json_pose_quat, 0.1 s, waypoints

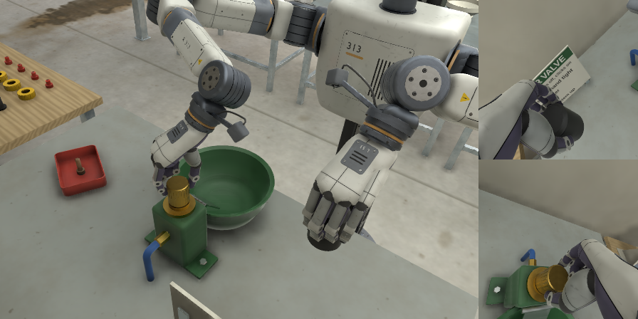R 593 -176 977, -1 0 -100, 87 -49 -1, 23, tips 15 21 125, 15 72 125, 7 45 65, -10 42 58, -22 41 52. L 567 114 1073, 0 0 -100, -99 17 0, 47, tips 15 -13 124, 21 -75 125, 4 -76 125, -12 -68 122, -28 -70 110. Base. Camera 962 214 1508, -63 -42 -65, -59 81 5
{"right": {"position": [0.593, -0.176, 0.977], "rotation": [0.004, -0.862, -0.507, 0.002], "gripper": 0.023, "thumb": [0.015, 0.021, 0.125], "index": [0.015, 0.072, 0.125], "middle": [0.007, 0.045, 0.065], "ring": [-0.010, 0.042, 0.058], "little": [-0.022, 0.041, 0.052]}, "left": {"position": [0.567, 0.114, 1.073], "rotation": [0.001, -0.645, 0.764, 0.001], "gripper": 0.047, "thumb": [0.015, -0.013, 0.124], "index": [0.021, -0.075, 0.125], "middle": [0.004, -0.076, 0.125], "ring": [-0.012, -0.068, 0.122], "little": [-0.028, -0.070, 0.110]}, "base": [0.000, 0.000, 0.000]}

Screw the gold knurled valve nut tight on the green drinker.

{"right": {"position": [0.595, -0.173, 0.978], "rotation": [0.001, -0.986, -0.169, 0.001], "gripper": 0.008, "thumb": [0.020, 0.042, 0.119], "index": [0.018, 0.052, 0.120], "middle": [0.007, 0.045, 0.062], "ring": [-0.010, 0.043, 0.055], "little": [-0.021, 0.041, 0.052]}, "left": {"rotation": [0.000, -0.639, 0.769, 0.000], "gripper": 0.031, "thumb": [0.016, -0.039, 0.119], "index": [0.020, -0.062, 0.123], "middle": [0.005, -0.066, 0.123], "ring": [-0.012, -0.066, 0.121], "little": [-0.028, -0.071, 0.110]}}
